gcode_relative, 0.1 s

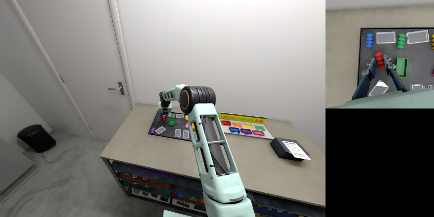R 696 271 52, 33 9 -94, 26 -97 0, 26. Base. Camera 5 152 666, 79 15 -60, 18 -98 0

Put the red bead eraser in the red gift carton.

G91 G1 X-0.2 Y-0.1 Z2.7 A-0.1 B0.0 C6.9 S21.9
